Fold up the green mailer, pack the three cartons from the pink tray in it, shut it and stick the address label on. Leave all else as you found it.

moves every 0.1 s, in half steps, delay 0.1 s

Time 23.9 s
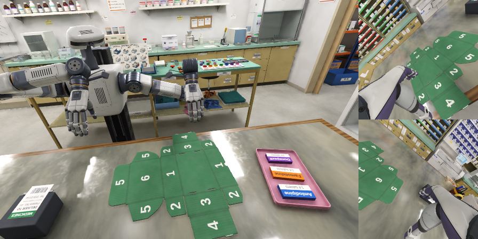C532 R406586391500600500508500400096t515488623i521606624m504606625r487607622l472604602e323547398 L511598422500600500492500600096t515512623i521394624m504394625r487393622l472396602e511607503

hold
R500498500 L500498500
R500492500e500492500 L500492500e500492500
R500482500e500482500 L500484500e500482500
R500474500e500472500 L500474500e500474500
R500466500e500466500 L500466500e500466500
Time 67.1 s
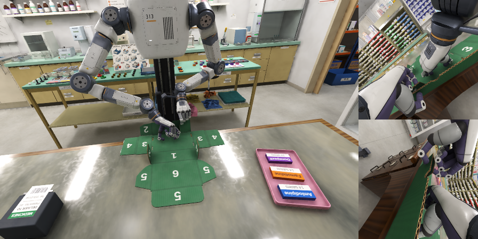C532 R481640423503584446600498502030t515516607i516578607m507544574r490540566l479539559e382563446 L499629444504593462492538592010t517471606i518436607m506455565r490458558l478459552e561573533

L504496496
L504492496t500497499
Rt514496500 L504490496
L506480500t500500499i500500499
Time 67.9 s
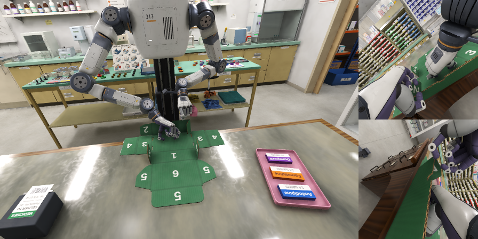C532 R481640423503584446600498502031t515515607i516578607m507544574r490540566l479539559e382563446 L502621446503593463492538592011t517472606i518436607m506455565r490458558l478459552e565571536

L540476499502520507500t500505501i499493501m500500506r500500504l500501504
Rt512496500 L555480495502528510500m500501507r500501503l500501503
L565478490503534511500t499505500i499495500m500500505r500500502l500500502
Rt512496501 L569478491505536513500t499504500i499497500r500500502l500500502e631414453
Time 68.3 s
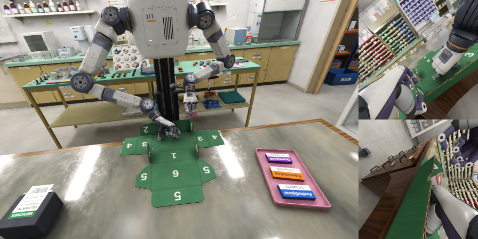C532 R481640423503584446600498502031t515515607i516578607m507544574r490540566l479539559e382563446 L511616446492593464506536593019t517477606i517429608m506457573r490459561l478460556e584561532

L568480493503536514500t499504500i499496500r500500502e621404449
Rt512496501 L566490494502536513500m500500501r500500502
L566502497502536513500t500503500i500496500r500500502l501500502
L564516500503536514500
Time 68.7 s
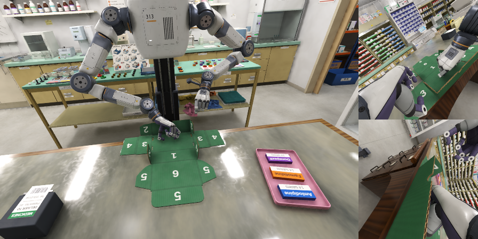C532 R481640423503584446600498502031t514515607i516578607m507544574r490540566l479539559e382563446 L523613446475592469526537589025t516481606i516425608m506456574r490459564l478460558e604543524

Rt512496501 L557524502503534514500t500503501i500497500
L545526502503532511500r500501501l500501501
L541528506504524507500t500501500e424542602
L538526509504520504500r500501501e421548585
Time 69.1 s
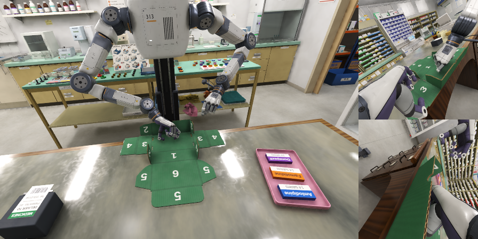C532 R481640423503584447600498502031t514515607i516578607m507544574r490540566l479539559e382563446 L532618447463590478541537583030t516484607i516422608m506456574r490459565l478461560e600542535

L537526502502522507500t500501500
Rt512496501 L534538491502528510500
Rt512496501 L532556478503532511500
L522572468505534513500
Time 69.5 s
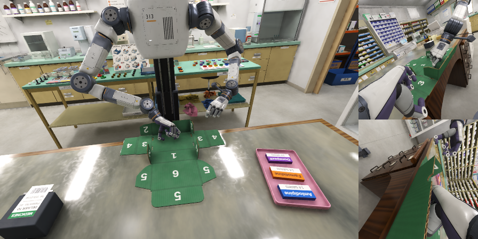C532 R481640423503584446600498502031t514515607i516578607m507544574r490540566l479539559e382563446 L539625447455588486553539575030t516485607i516422608m506456574r490460566l478461560e591551537

L511580466503532511500
L502580474502522507500
L501568487
L500542497
